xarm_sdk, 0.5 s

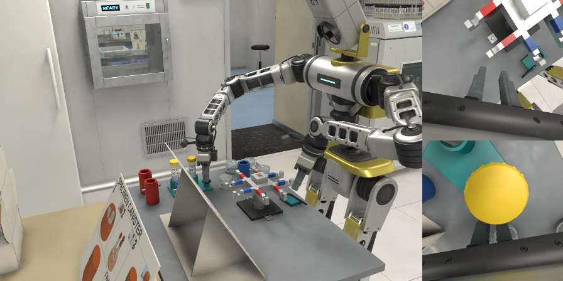R 473 -226 46, 1 0 -100, -51 -86 0, 12. L 304 124 144, 21 -23 -95, -76 -64 -1, 24. Base. Camera 959 1025 722, -35 -86 -36, -92 39 -3
right.set_servo_cartesian([473.4, -226.2, 46.4, -179.8, -0.3, -30.9])
right.set_gripper_position(90)
left.set_servo_cartesian([304.2, 123.7, 144.2, -179.2, -18.2, -50.1])
left.set_gripper_position(184)
base.move(0.0, 0.0, 0.0)

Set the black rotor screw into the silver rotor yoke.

right.set_servo_cartesian([473.5, -226.2, 46.6, -179.8, -0.3, -30.9])
right.set_gripper_position(0)
left.set_servo_cartesian([275.6, 166.2, 103.3, -179.6, -16.8, -70.3])
base.move(0.1, 0.2, 0.0)
